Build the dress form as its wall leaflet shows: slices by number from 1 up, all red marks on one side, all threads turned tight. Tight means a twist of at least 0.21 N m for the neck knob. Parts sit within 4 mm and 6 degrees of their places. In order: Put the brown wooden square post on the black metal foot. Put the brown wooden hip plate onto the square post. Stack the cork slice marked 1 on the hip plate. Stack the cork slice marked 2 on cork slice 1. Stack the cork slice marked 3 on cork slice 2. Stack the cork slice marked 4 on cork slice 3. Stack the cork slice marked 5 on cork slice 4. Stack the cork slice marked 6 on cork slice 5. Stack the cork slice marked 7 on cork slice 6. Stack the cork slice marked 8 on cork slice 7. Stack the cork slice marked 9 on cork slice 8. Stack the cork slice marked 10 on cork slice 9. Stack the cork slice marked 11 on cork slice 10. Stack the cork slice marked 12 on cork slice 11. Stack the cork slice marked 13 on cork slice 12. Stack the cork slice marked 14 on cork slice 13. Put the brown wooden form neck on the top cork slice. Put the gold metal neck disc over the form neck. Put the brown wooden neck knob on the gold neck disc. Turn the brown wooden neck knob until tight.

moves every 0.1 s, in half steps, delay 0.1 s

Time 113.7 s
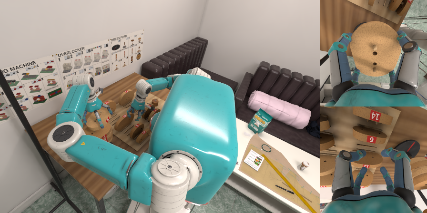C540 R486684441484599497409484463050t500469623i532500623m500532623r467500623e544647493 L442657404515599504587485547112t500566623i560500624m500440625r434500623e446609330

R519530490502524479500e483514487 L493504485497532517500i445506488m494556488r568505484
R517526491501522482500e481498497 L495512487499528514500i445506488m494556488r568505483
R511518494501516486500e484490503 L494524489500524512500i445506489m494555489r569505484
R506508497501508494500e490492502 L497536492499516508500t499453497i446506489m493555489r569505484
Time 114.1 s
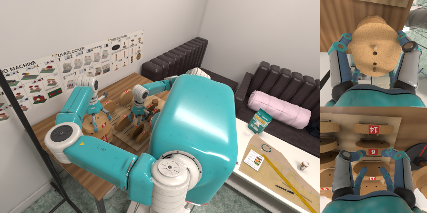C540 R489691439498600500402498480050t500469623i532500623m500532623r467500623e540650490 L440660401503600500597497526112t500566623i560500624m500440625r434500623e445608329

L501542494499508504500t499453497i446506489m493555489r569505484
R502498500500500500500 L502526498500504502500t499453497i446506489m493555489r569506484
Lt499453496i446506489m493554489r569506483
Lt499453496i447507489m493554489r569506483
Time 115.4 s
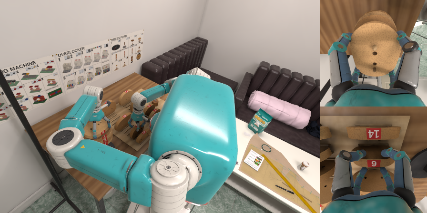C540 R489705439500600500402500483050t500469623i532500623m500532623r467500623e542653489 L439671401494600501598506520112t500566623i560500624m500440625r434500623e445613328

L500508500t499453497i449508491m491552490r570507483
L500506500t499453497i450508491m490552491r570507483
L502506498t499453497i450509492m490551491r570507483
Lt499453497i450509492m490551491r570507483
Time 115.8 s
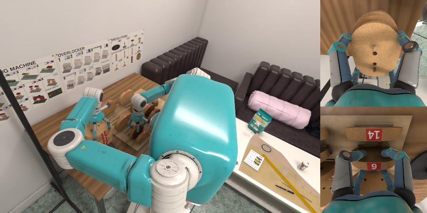C540 R490706439500600500402500482050t500469623i532500623m500532623r467500623e543653488 L439673401494600501598506520113t500566623i560500624m500440625r434500623e446614328

Lt499453497i451509492m490551491r570508483
L500500500t499453497i451509492m489551491r570508483
Lt499453497i451509492m489551491r570508483
Lt499453496i452509492m489550491r570508482
Rt500503500i496500500m500496500r503500500 Lt499464501i461504497m495541496r558503492
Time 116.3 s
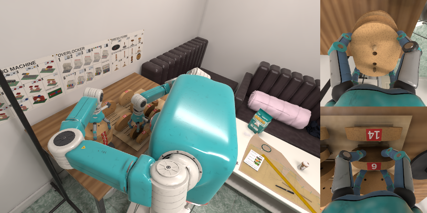C540 R490706439500600500402500482050t500469623i532500623m500532623r467500623e543653488 L439673401494600501598506520113t500566623i560500624m500440625r434500623e446614328

Rt500504500i495500500r504500500 Lt499488502i487503501m497513501r520503503
Ri495500500m500496500r504500500 L502496500t500501500i501500500m500499500r499500500
Rt500504500i495500500m500496500r504500500 Lt500502500i502500500m500498500r498500500
Rt500504501i495500500m500496501r504500501 Lt500503500i503500500m500497500r498500500
Ri495500500m500496501r504500501 Lt500503500i503500501m500496501r497500501
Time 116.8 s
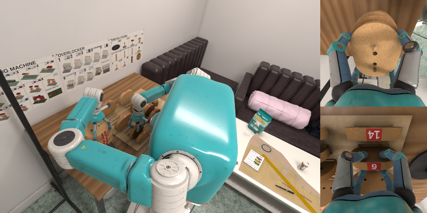C540 R490706439500600500402500482042t500473623i527500623m500528623r471500623e543653488 L439673401494600501598506520118t500568623i563500624m500438624r431500622e446614328

Rt500504500i495500500m500495500r505500500 Lt500507499i510500499m500489498r492500499
Rt500506500i495500500m500494500r506500500 Lt500505499m500492498r495500499
Ri499500500m500499500r506500500 Lt500502500r499500500
Rt500508496i486500494m500486494r513500494 L502494498t500494501i498500500m500502500r505500501
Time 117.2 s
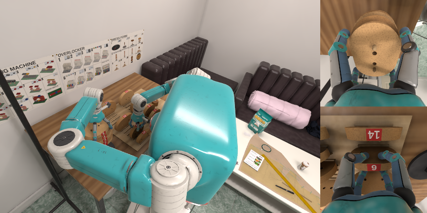C540 R490706439500600500402500482033t500477624i522500624m500524624r476500624e543653488 L439673401494600501598506520126t500575622i572500623m500429623r425500622e446614328

Rt500521487i468500479m500468479r531500480 L500476498t500492503i493500503m500507503r507500503
R502494500t500531477i457500463m500456463r543500464 L500452500t500484504i478500505m500522505r521500505
R502474500t500532476i457500460m500457461r543500462 L502428502500496498500t500496501i494500502m500507502r508500502e496470503
R500452500t500531477m500457462 L505414503499492496500t500489502i483500502m500517502r518500503e497464507
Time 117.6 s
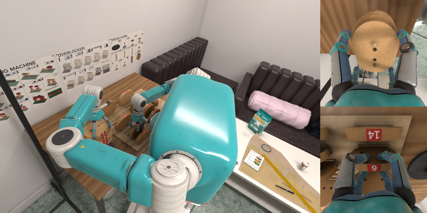C540 R490706439500600500402500482028t500481622i520500623m500521622r479500622e543653488 L439668401494600501598506520117t500566625i565500626m500436626r434500625e445611327

R500428498 L505430505500482490500t500507497i510500496m500489496r491500497
R498410498500496502500 L505456507501472486500
R487406498500488510500e467442529 L506472509503468483500
R479410496499480516500e469436530 L506480511503466483500t500503499
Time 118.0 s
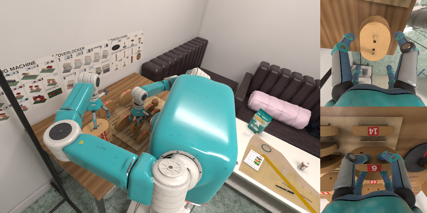C540 R489694439499600500402499482027t500481622i520500623m500521622r479500622e539649491 L440655402499600501595500530110t500564625i560500626m500440626r439500626e445606329

R475416496497474519500e477450520 L508484511503468483500
R475424495498472521500 L508486509503468483500m500499500
R472428493498470525500 L505484507503468483500i501500500
R472430493496472525500 L505484507503468481500
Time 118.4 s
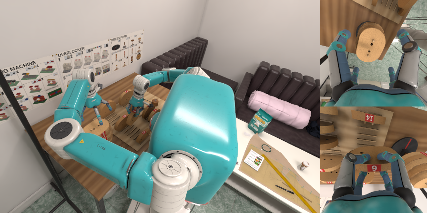C540 R483673438485599498408485464027t500481622i520500623m500521622r479500622e533637496 L441650405513599505582486555125t500569623i568500623m500431623r431500623e446606330

R473430495496472523500 L507484507503468481500
R473430495498472523500 L507484507501468484500
R472434493498472523500 L505484507503468483500
R472440493498472523500 L505484507503468483500
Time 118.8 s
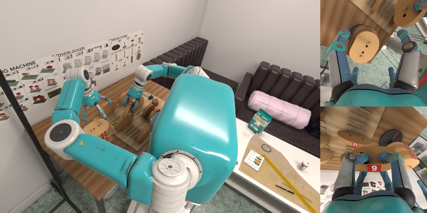C540 R476658437468594491422468445027t500481622i520500622m500521622r479500622e531630499 L443647406525596511564475573125t500569623i569500623m500431623r431500623e445606330

R474448493498470525500t500529479e505498503 L507484507503468483500
R476458490496472525500 L507484507503468483500
R477468488496472523500 L508484509503468483500
R479476486498472523500 L508484509501468484500
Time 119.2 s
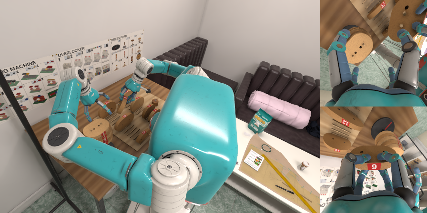C540 R470647435455587480443455431027t500482621i520500623m500521622r479500622e532628500 L444644408533592521540466585125t500569623i569500623m500431623r431500623e445608328

R479486486498472525500 L507484507501468484500
R481494485496472525500 L507482507503468483500
R483500483496472525500 L507484507503470483500
R483502483498472525500 L507484507503472485500
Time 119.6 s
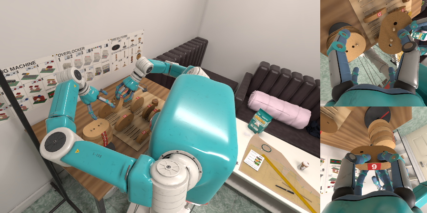C540 R465644431446578468469446422027t500482621i520500623m500521622r479500622e535629500 L446641411539587531513461591125t500569623i569500623m500431623r431500623e444610325

R481502483498472523500 L507486507502476487500
R481502483496472523500 L505490505500482490500
R483504483496474523500 L503494504501490496500
R483502485498474523500i457501460m501457462r543501461 L502496500
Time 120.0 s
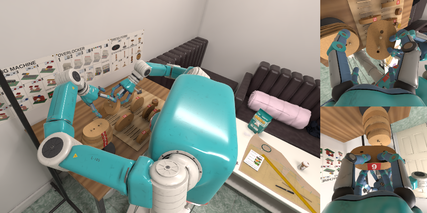C540 R461644428442569456493442419027t500482621i520500623m500521622r479500622e539634499 L447639412541583539494460591125t500569623i569500623m500431623r431500623e443612322

R485502484500476520500i457501460m501457462r543501461
R488502488499482516500i457501460m501457462r543501461
R495500493498490509500i457501460m501457462r543501461
Ri457501460m501457462r543501462
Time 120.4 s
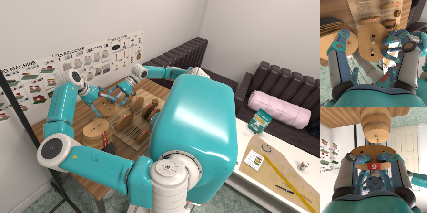C540 R456645424442558443519442421027t500482621i520500623m500521622r479500622e540637498 L447638412540582541491459591125t500569623i569500623m500431623r431500623e443612322

Rt500529480i457501460m501457462r543501462
R502496500i457501460m501457462r543502462
Ri457502460m501457462r543502462 L504500501
Ri457502460m501457462r543502462 L507514507502502498500
Ri457502460m501457462r543502461 L512530512506506497500
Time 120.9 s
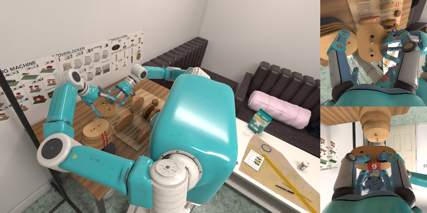C540 R456646423442557442521442422027t500482621i520500623m500521622r479500622e540637498 L447638413540582541491459591125t500569623i569500623m500431623r431500623e443612322

Ri457502460m501457462r543502461 L517536515e512536510
Ri457502460m501457462r543502461 L519534515502504500500e512530512
Ri457502460m501457462r543502461 L517526513502502500500
Ri457502460m501457462r543502461 L514520512
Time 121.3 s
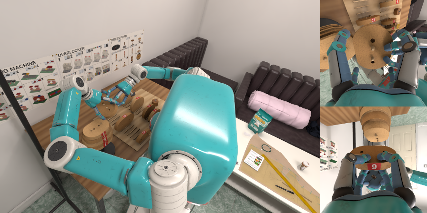C540 R456645423442557442521442422027t500482621i520500623m500521622r479500622e540637498 L450646416543580541493457590125t500569623i569500623m500431623r431500623e445618324

Rt500528480i457502460m501457462r543502461
Ri457502459m501457462r543502461 L502502502
Ri457502459m501457462r543502461
Ri457502459m501457462r543502461
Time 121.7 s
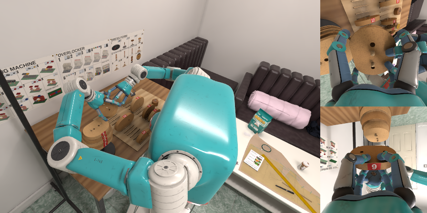C540 R456645423442557442521442422027t500481621i520500623m500521622r479500622e540637498 L451649417543580542493457590125t500569623i569500623m500431623r431500623e446620325

Ri457502459m501457462r543502461 Lt500495500i496500500m500504500r504500500
Ri457502459m501457462r543502461 Lt500494500i495500500m500505500r505500500
Ri457502459m501457462r543502461 L504498499i495500500m500505500
Ri457502459m501457462r543502461 Lt500497500i495500500m500505500r504500500
Rt500528481i457502459m501457462r543502461 Lt500498500i495500500m500505500r504500500
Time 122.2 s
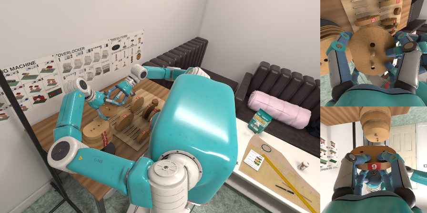C540 R456645423442557442521442422027t500481621i520500623m500521622r479500622e540637498 L451649417543580542493457590114t500563623i564500623m500436623r436500623e446620325

Ri457502459m501457462r543502461 Lt500498500i501500500m500505500r504500500
Ri457502459m501457462r543502461 L502498500t500497500i501500500m500499500r504500500
Ri457502459m501457462r543502461 Lt500497500r504500500
Ri457502459m501457462r543502461 Lt500502500r504500500
Ri457502459m501457462r543502461 Lt500501500i498500500m500502500r501500500
Ri457502459m501457462r543502461 Lt500484501i474500502m500526501r524500500
Ri457502459m501457462r543502461 Lt500466498i451500495m500549494r546500492
Rt500522487i464502472m501464474r536502473 Lt500455492i437500483m500562482r560500480
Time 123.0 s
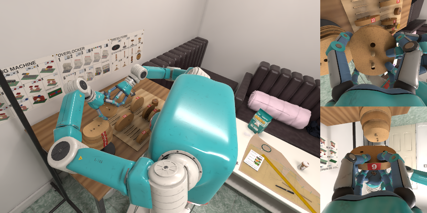C540 R456645423442557442521442421027t500481621i520500623m500521622r479500622e540637498 L451649417543580542493457590107t500560623i562500623m500440623r443500623e446620325

Rt500508497i485501493m500486494r515501494
R504496499t500499500i501500500m500501500r499500500 Li440500484m500559483r560500480
R504494501t500498500i502500500m500502500r498500500
R507492507t500497500i504500500m500503500r497500500
R518482519t500497500i504500500m500503500r497500500
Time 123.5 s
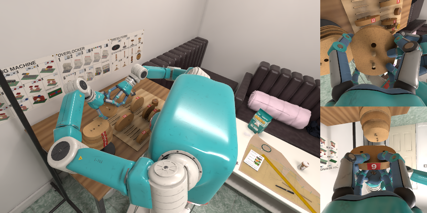C540 R456645424442557442521442421032t500479622i522500623m500524623r476500623e540637498 L451649417543580542493457590104t500559623i559500624m500442624r443500623e446620325

R530476533502504498500t500491500i510500500m500508500r492500500
R535494548502514489500t500490501m500509500r491500500
R531514557501522482500t500494501i506500500m500505500r494500500 L502496498
R525528558502526477500r498500500 L499498496499508504500i441501484m499559483r560501480
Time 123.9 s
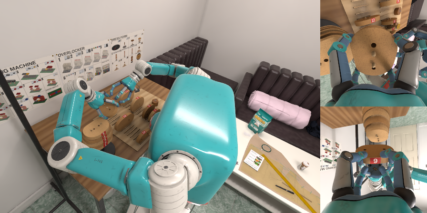C540 R462643431442560445515442420047t500470622i530500623m500531623r469500623e547631502 L451649417543580542493457590104t500559623i559500624m500442624r443500623e446620325

R523536557502528477500 L495498493499516508500i441501484m499559483r560501480
R522538555502528477500 L494498489500524512500i441501484m498559483r560501480
R526536552502528477500t500499500e531490504 L493498485499530516500i441501484m498559483r560501480
R531536549504528477500 L491498485497532517500i441501484m498559483r560501480
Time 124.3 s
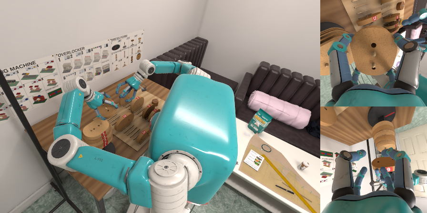C540 R467651444443570458488442419051t500468623i532500623m500533623r467500623e557627505 L450650416543583537506457590104t500559623i559500624m500442624r443500623e446618327

R537538544504530475500 L492500487497532517500i441501484m498559483r560501480
R544538539502530475500 L492498487499532516500i441502484m498559483r560501480
R551538533502528475500 L491498485499532516500i441502484m498559483r560501480
R554538531504528475500 L493498485499530518500i441502484m497559483r560502480
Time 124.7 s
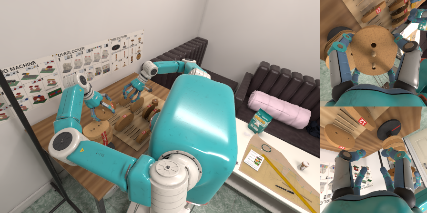C540 R475660454448581472460448424052t500468623i532500623m500533623r467500623e564624506 L448650413539588525533461586104t500559623i559500624m500442624r443500623e446614329

R554538531504528477500 L494500487499532518500i441502484m497559483r560502480
R554536531502528477500 L492500487497532517500i441502484m497559483r560502480
R554536529502528475500 L494500487497532517500i441502484m497559483r560502480
R554536529502528475500 L494498487499532518500i441502484m497559483r561502480
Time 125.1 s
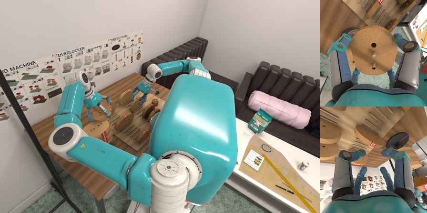C540 R485668461457589483439458433052t500468623i532500623m500533623r467500623e572620506 L446651410533593517555467577104t500559623i559500624m500442624r443500623e447611331

R552536529502530477500 L493498485499532516500i441502484m497559483r561502480
R552536529504530477500 L493500485499532516500i441502484m496559483r560502480
R552538529504528475500 L491500485499530518500i441502484m496559483r560502480
R554538531502528475500 L491500485497530519500i442502484m496558483r560502480
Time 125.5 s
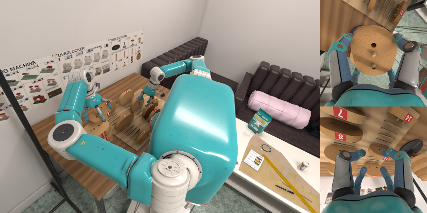C540 R497676468471595492419471449052t500468623i532500623m500533623r467500623e576617506 L444651406524597508576476561104t500559623i559500624m500442624r443500623e446608331

R554538531502528475500 L493500485497532517500i442503484m496558483r561502480
R552534529502526477500 L494500487499532516500i442503484m496558483r561502480
R547532526502524479500 L493504485499530516500i442503484m496558483r561502480
R541528523503520483500e513506495 L493512485499528514500i442503485m496558483r561502480
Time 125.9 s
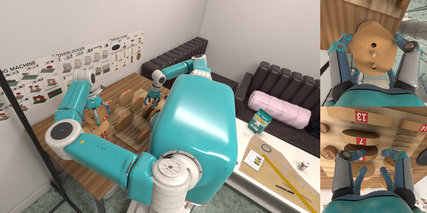C540 R510686475490599498405490470052t500468623i532500623m500533623r467500623e580615505 L441652403510599502592490538104t500559623i559500624m500442624r443500623e445606330

R532522519502516487500 L494524489498524513500i442503485m496558483r561503480
R518510511501510492500 L497536492499516508500i442503485m496558483r561503480
R506502501 L499542496499508504500i442503485m496558483r561503480
L502524498i443503485m496558483r561503480
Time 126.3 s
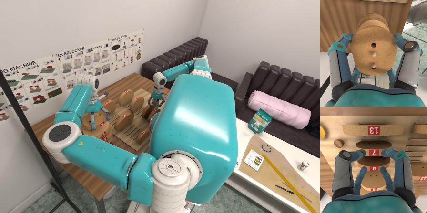C540 R517691480500600500402500482052t500468623i532500623m500533623r467500623e582616505 L440658400501600500598499521104t500559623i559500624m500442624r443500623e445607327

L502506500i443503485m495558483r561503480
Li443503485m495558483r561503480
Li443503485m495558483r561503480
R502500500 L502498498i443503485m495558483r561503480
R502518498 L502504498502500500500i443503486m495558484r561503480
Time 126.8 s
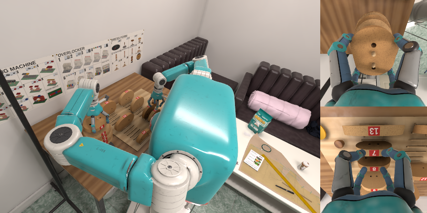C540 R517691480500600500402500482052t500468623i532500623m500533623r467500623e582616505 L439662400500600500598500520104t500559623i559500624m500442624r443500623e445609328

R502538498 L502510500504500501500i443503486m495557484r561503480
R502546498 L500510500i443503486m495557484r561503480
R502546498 L500508500i444503486m495557484r561503480
R502536498 L502508498i444503486m495557484r561503480
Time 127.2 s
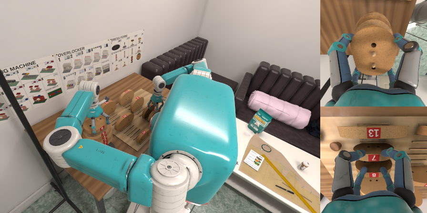C540 R517697479500600500402500482052t500468623i532500623m500533623r467500623e582622503 L439664400500600502598500520104t500559623i559500624m500442624r443500623e445611326

R502526500 L502508498i444504486m495557484r561503480
R502512500 L500508500i444504486m495557484r561503480
R500502500500498500500 L502510500i444504486m494557484r561503480
L502508500i444504486m494557484r561503480
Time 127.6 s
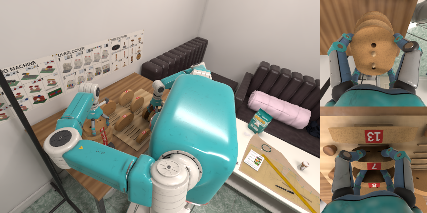C540 R518705479500600500402500482052t500468623i532500623m500533623r467500623e582627502 L439666400500600502598500520104t500559623i559500624m500442624r443500623e445612326

L502506500i444504486m494557484r561503480
Li445504486m494557484r561503479
R502498500 Li445504486m494557484r561503479
Li445504487m494557484r561503480
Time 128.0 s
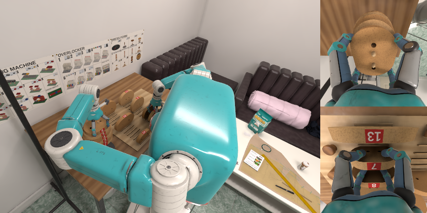C540 R518705479500600500402500481052t500468623i532500623m500533623r467500623e581627502 L439668400500600502598500520104t500559623i559500624m500442624r443500623e445613326

Li445504487m494557484r561504480
Rt500504500i496500500m500496500r504500500 Lt499466497i457503494m495545492r549502490
Rt500505500i495500500m500495500r505500500 L502498500t500488501i485501501m498516501r518501501
Rt500505500m500495500r505500500 L502496500t500501500i501500500m500499500r499500500
Rt500505500i495500500m500495500r505500500 Lt500502500i502500500m500498500r498500500
Rt500505500i495500500m500495500r505500500 Lt500503500i502500500m500497500r497500500
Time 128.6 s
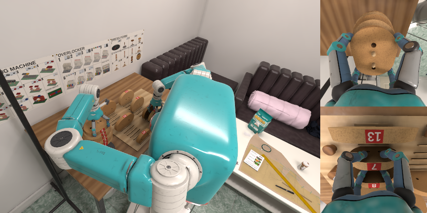C540 R518705479500600500402500481042t500473623i528500623m500528623r472500623e582627502 L439668400500600501598500520108t500562623i561500624m500440624r441500623e445612326

Rt500505500i495500500m500495500r505500500 Lt500503500i503500501m500497501r497500501
Rt500505500i495500500m500495500r505500500 Lt500508500i509500500m500491500r492500500
Rt500501500i495500500m500495500r503500500 Lt500506500i507500500m500494500
Rt500508496i488500495m500488495r513500495 Lt500503500i502500499m500497499
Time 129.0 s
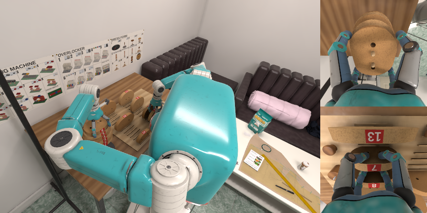C540 R518705479500600500402500481033t500477624i523500623m500524624r476500624e582627502 L439668400500600502598500520122t500568623i568500624m500433624r434500624e445612326

Rt500522488i470500482m500470482r531500481 L500494500t500502500i501500499m500498499r497500499
Rt500532478i459500465m500458465r542500465 L500476500t500501500
R500494500t500532476i458500462m500458462r542500462 L500454500i502500500m500498500r498500500
R500476500t500531477m500458463 L502430500500496498500
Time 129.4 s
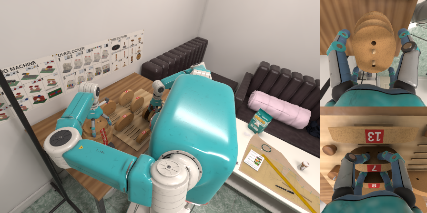C540 R518705479500600500402500481027t500480622i521500622m500521622r479500622e582627502 L439664400500600502598500520126t500571623i570500623m500431623r430500623e445611326

R502454500 L502416502499492496500m500499500e498466502
R502430500 L503430506500482490500
R500414500 L505454507501472486500
R494404499501498504500 L506470509501468484500
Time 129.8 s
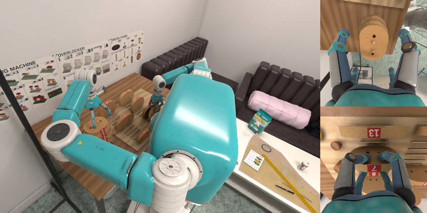C540 R518694479500600500402500481027t500481621i521500622m500521622r479500622e582620504 L440650401505600502595494530126t500571623i571500623m500429623r429500623e444605327

R485402497499492508500 L506478509501468484500
R471410495498484513500 L508484509501468484500
R456420494497476519500 L508484509501468484500
R448428493498474523500e496462501 L506484509501468484500
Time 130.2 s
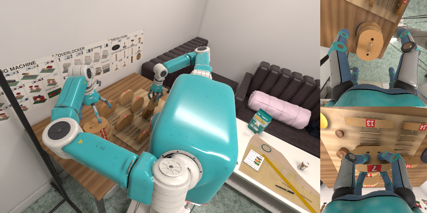C540 R514676478494600500403494475027t500481621i521500622m500521622r479500622e581603506 L441646403515599505585484549126t500571623i571500623m500429623r429500623e445604329

R448432493498472525500e498476498 L506484509501468486500
R450432493498472525500 L506484509501468486500
R452432495498474523500 L506484509501468484500
R450432493498474523500 L505484507501468484500
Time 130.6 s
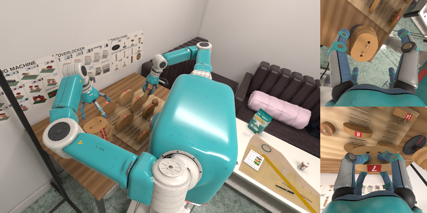C540 R500659476476597494415476453027t500481621i521500622m500521622r479500622e580596506 L443642406527596512565473571126t500571623i571500623m500429623r429500623e445604329

R448434491498472523500 L505484507501468484500
R451440487498472523500 L506484509503468483500
R452446480498472523500 L508484509501468486500
R454456470498472523500 L507484507501468486500
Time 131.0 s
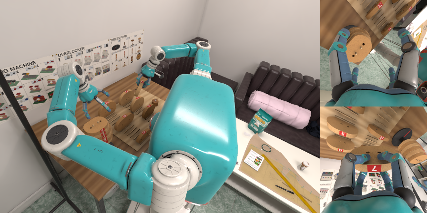C540 R489645474462591486432462437027t500481621i521500622m500521622r479500622e578596506 L444639408535591521542465584126t500571623i571500623m500429623r429500623e445606328

R454464462496472523500 L505484507501468484500
R457472453496472523500 L506484509501468484500
R460480446498474525500 L508484509501468484500
R462490436498474525500t500530478m500458462 L507484507501470486500
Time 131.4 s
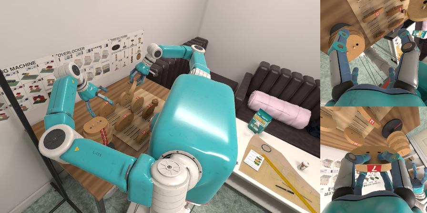C540 R478638464451583475455451425027t500481621i521500622m500521622r479500622e570603508 L445636410539587531516461591126t500571623i571500623m500429623r429500623e444607326

R463496430498472523500 L507484507502474487500
R462500428498472523500 L507486507502478489500
R464502427498472523500 L505490505502482489500
R466502425498472523500 L502494502501490494500
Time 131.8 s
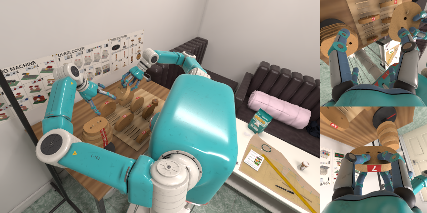C540 R469638449444574462481444419027t500481621i521500622m500521622r479500622e559615508 L446633412540582540494459591126t500571623i571500623m500429623r429500623e443609323

R464502425496474523500 L502496500
R464502427496474523500
R467502431498474523500
R470500438499478518500
